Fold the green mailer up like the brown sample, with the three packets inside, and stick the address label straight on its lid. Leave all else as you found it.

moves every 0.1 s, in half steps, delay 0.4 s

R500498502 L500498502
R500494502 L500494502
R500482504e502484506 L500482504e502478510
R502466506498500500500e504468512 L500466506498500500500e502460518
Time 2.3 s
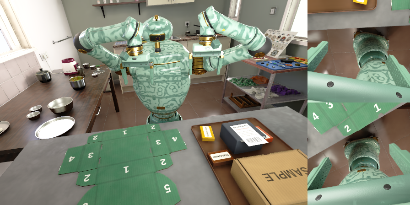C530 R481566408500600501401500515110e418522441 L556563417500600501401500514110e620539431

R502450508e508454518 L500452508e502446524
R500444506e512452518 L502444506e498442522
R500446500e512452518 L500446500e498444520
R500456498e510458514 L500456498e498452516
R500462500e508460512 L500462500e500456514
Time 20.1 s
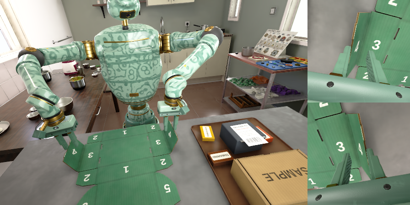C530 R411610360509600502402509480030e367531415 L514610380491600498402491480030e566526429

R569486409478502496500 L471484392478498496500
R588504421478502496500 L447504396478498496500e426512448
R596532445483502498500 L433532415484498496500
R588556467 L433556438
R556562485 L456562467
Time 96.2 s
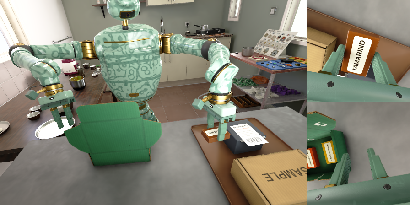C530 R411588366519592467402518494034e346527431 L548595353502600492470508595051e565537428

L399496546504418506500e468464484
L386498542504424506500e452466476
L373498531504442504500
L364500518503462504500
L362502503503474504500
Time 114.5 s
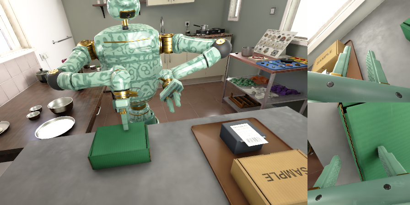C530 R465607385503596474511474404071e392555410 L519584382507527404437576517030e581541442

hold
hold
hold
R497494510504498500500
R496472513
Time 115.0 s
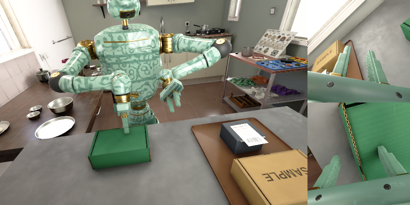C530 R465611385503596473510472404071e392558411 L519584382507527404437576517030e581541442

R496430498506498501500
R496400480507498499500e502440487
R476400459512498493500e478450496
R447418445516498486500e451472505
R420440440520498478500
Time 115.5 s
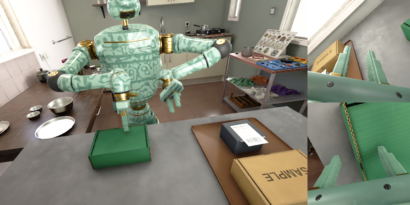C530 R464608386503597474511474404071e391557410 L519585381507527404437576517030e581541442

R409460446522496473500
R401472447523496471500
R402480449521496470500
R416490458517498475500
R435494470512498481500
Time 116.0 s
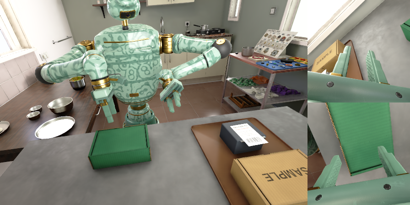C530 R452586374515598488511486402071e382547410 L519584382507527404437576517030e581541442

R465498485507498490500
hold
hold
hold
hold
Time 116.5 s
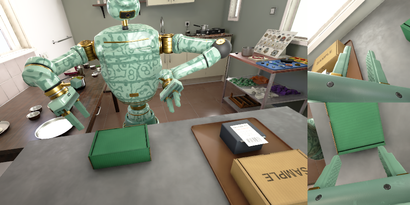C530 R431583363537593504512499401071e368550416 L519584382507527404437576517030e581541442

B503500497
B508501493
B513502488
B517502485
B520502483
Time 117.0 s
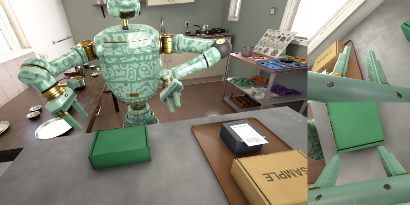C530 R431583363537593504512500401071e367550416 L519584382507527404437576517030e581541442

B521502482
B519503483
B515502486
B511501491
B506501495
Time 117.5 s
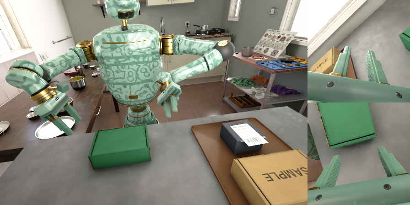C530 R425583357537593503508500400071e365550413 L514584371502527404438576520030e579541430

hold
hold
hold
hold
hold
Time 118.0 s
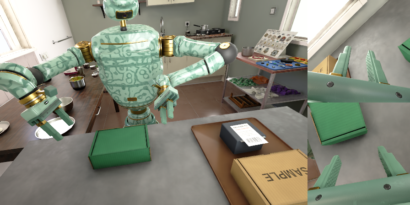C530 R420583352537593501504500400071e362550410 L510584363498527404439576522030e577541418

hold
hold
L553496484497482490496
L607496467496462483500e521504523
L634496460497452480500e519502522
L633494462498448478500e512504513
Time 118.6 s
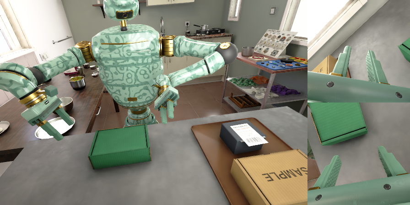C530 R421583352537593501504500400071e362550410 L510584363498527404439576522030e577541418

L634494464501440475500e500510500
L633496468505434472500e488516487
L617496475509430471500e472526472
L595498481514428475500e459534462
L566504489514436480500e454538463
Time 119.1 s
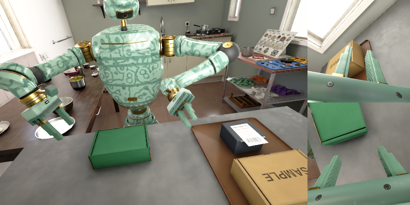C530 R421583352537593501504500400071e362550410 L538584354536522409448586500026e581542422

L542510497515448484500e452532464
L529516498516454487500e440484451
L528524500518450488500e411448431
L529530503523438485500e383454426
L521534506523438485500e379488442
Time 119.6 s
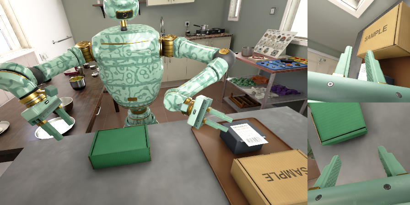C530 R421583352537593501504500400071e362550410 L561583349581516443472595486026e574548416

L510528508519448490500e399520463
L503520508512466496500
hold
hold
L499498502
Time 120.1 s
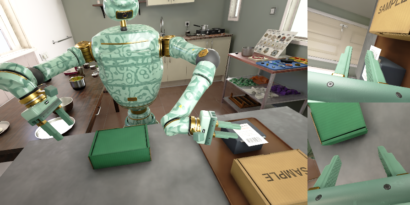C530 R420583352537593501504500400071e362550410 L569591349599509490491599495026e551543400

L499498502502500501500
hold
L500500500500500500500
L504508501
L507522498
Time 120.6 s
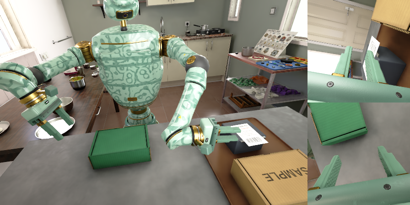C530 R421583352537593501504500400071e362550410 L569593350600507506493600499026e543547398

L511536498
L513548501
L518546503500502500500
L525536503
L533520502
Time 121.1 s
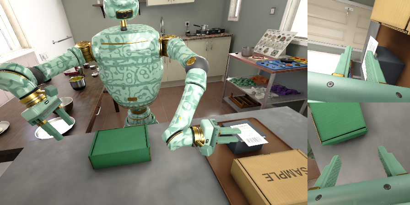C530 R421583352537593501504500400071e362550410 L570595349600507506493600499026e542549398

L542508503
L543500504
L540500503
L530500501
L521500502
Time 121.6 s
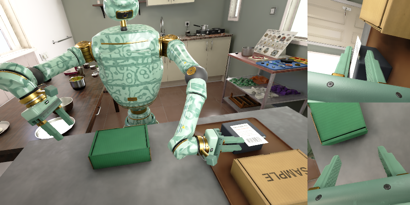C530 R421583352537593501504500400071e362550410 L576605350600507506493600500026e543558401

L512498502
hold
hold
L499498502500500500474
hold
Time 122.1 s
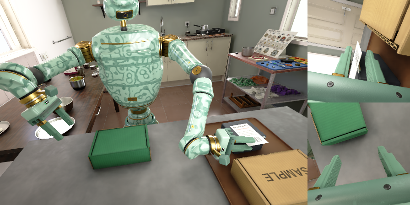C530 R421583352537593501504500400071e362550410 L585605350600507505493600500026e548558402

hold
hold
hold
hold
hold
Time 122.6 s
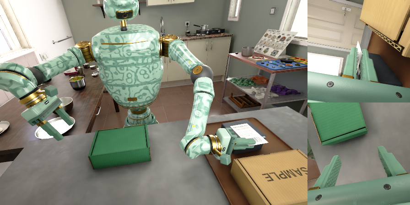C530 R421583352537593501504500400071e362550410 L585605350600507505493600500000e549558402

L500492500
L500478500
L492444499500502500500
L479402494500506500500
L463406475500524500500
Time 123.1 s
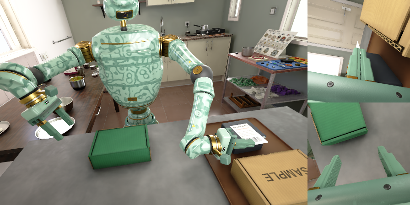C530 R421583352537593501504500400071e362550410 L585605350600507505493600500000e549558402

L447442449498550499500
L440474434499568497500
L439486431499574497500
L436492439501576498500
L432494450501576498500e549486530
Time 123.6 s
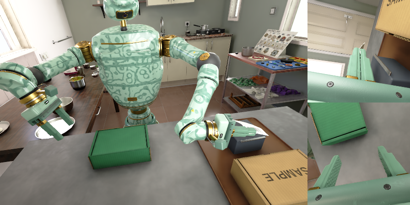C530 R420583352537593501504500400071e362550410 L578588345599508487492600501000e556545403

L425496466500578500500e556500537
L417498483498578499500e561504543
L403498496498578499500e554504543
L388498508501578498500e547502540
L376496516501578498500e537504536
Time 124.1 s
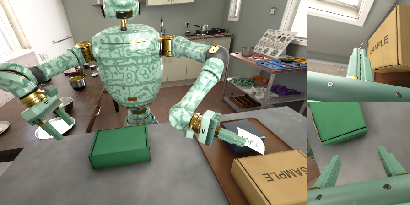C530 R420583352537593501504500400071e362550410 L563586331575507434495600505000e564541407

L369498522499578497500e531506531
L364498529498578499500e523506524
L364500535500578500500e515502517
L367500538500578500500e512504513
L374498541499578497500e506502507
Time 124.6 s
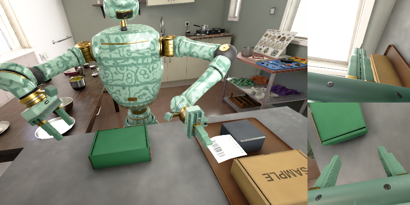C530 R421583352537593501504500400071e362550410 L535586332517507402499600507000e577542417

L384502549499578497500e500502500
L398504559501576498500e498502499
L410510572501574498500e497502497
L421516587501570498500e490494487
L425522604501570498500e482490480
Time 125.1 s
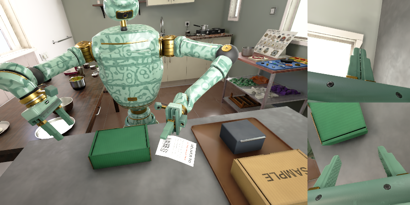C530 R421583352537593501504500400071e362550410 L501586341451506413503600505000e580544421

L427522620501574498500e474486473
L436524625501572498500e470494471
L453522610501562498500e475502477
L469516580501544498500e478500481
L485508544501524498500e487498489
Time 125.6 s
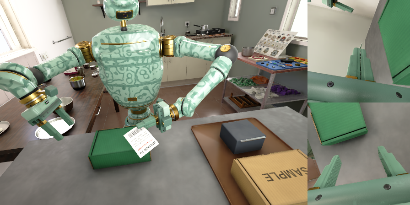C530 R421583352537593501504500400071e362550410 L480589362409506459506600502000e578543419

hold
hold
R527500513500496500460 L497506497500502500500
R559502525500492500460 L493512495
R593506536500490500460 L493522495500504500500
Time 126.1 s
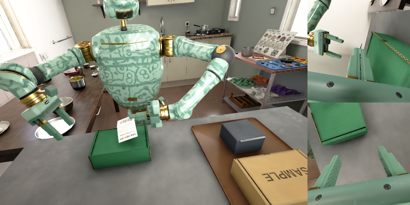C530 R421583352537593501504500400071e362550410 L471593383400507497507600500000e573543414

R615510541500490500478 L495530496
R626516534500490500500 L498534499
R630522525 L501532503
R626536513 L503528503500500500500
R614550504501498498500 L502522505
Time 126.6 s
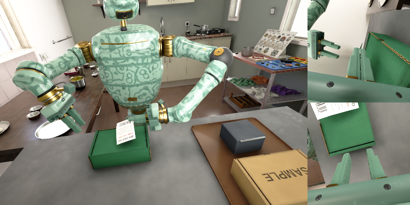C530 R435584357537593503509500400028e366551408 L469596382400507499507600500000e571544412

R579562501
R540562501 L499502502
R513540501
R502514501
hold
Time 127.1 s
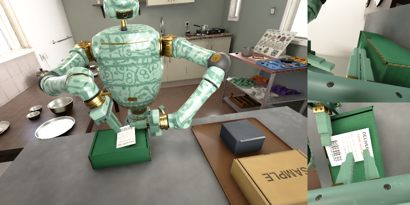C530 R466593362537593506514501401018e387555402 L470603382400507499507600500000e568549411

hold
hold
hold
hold
R499498502
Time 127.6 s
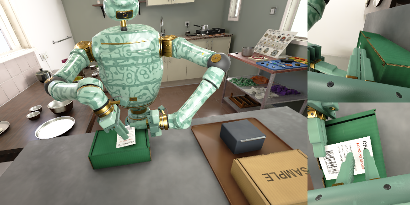C530 R469600362537593505514500401018e392560402 L470603382400507499507600500000e568549411

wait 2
R500516500
R500532500
R499538502
R500532500 L500498500500500500514
R500520500 L500494500
L500492500
L501494498
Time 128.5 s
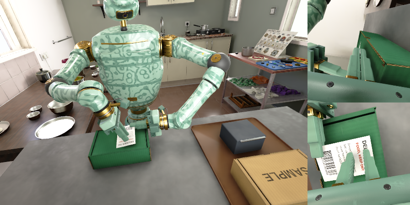C530 R469605362537593505514500401018e392563403 L470603382400507499507600500000e568549411

L503494499
L519494501
L539494500
L552494499e528492522
R499506502 L558490499e537496532
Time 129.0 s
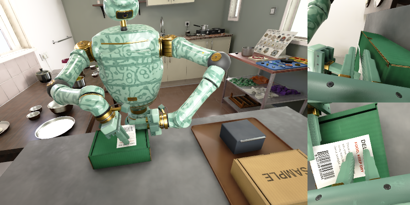C530 R469607362538592505514500401018e392564403 L470602382400507499507600500014e569548411

R499492504 L571480500
R498476512 L584466500
R496464537 L585450503
R494470560 L575440506
R492494564 L558444505
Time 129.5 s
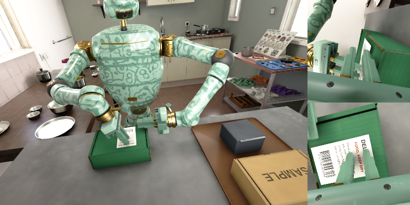C530 R469607362538593505514500401018e392564403 L481600382400507499507600500014e577546418

R492518553 L540456503500502500540
R495534535 L519474501500502500540
R498536516 L506488500500500500540
R500522506 L500496500500500500540
L500500500499500502540
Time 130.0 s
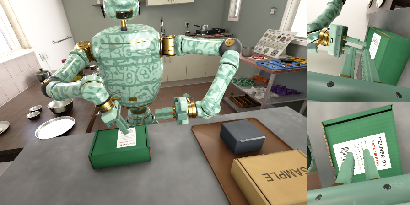C530 R468602373537593505513500401018e384564405 L500588383400507499507600500017e587537429

R500506500 L500500500499500502520
hold
hold
hold
hold
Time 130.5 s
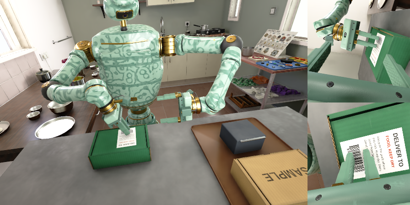C530 R468607376537593505513500401018e383566406 L502585382400507499507600500100e587536430

hold
hold
hold
L499500497
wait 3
R500490500
R497470497
R479430494
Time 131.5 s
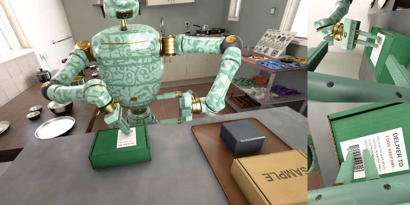C530 R468607376537593505514500401018e383566406 L502585382400507499507600500110e587536430

R452400496500500500540
R429392507500500500540
R412404517500500500540
R401420528500500500540
R396434535502500501534e411464541
R409454535e426476542
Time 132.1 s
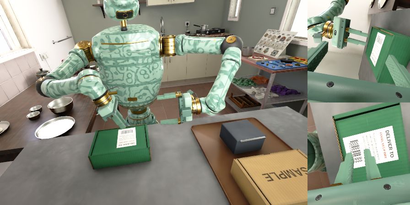C530 R461592375537593505513500401052e375555405 L502585382400507499507600500110e587536430

R428472530e443484536
R459486518
hold
hold
hold
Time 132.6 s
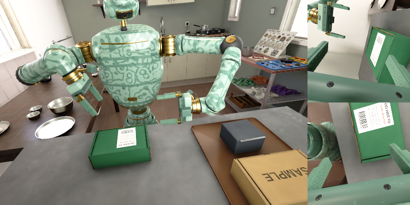C530 R439576382538593505513500401110e358547412 L502585382400507499507600500110e587536430

hold
hold
hold
hold
hold
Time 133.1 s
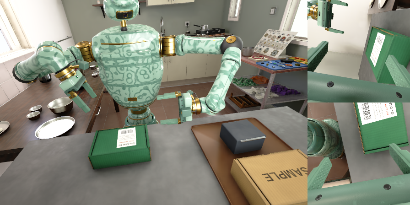C530 R434574384537593505513501401110e354546415 L502585382400507499507600500110e587536430

hold
hold
hold
hold
hold
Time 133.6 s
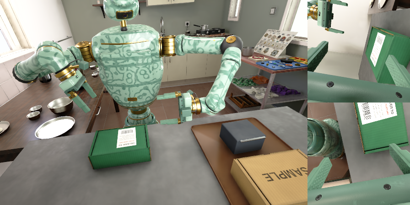C530 R434574384537593505513501401110e354546415 L502585382400507499507600500110e587536430

hold
hold
hold
hold
hold
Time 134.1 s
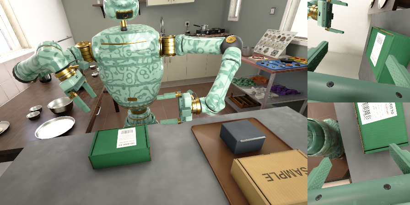C530 R434574384537593505513501401110e354546415 L502585382400507499507600500110e587536430

done
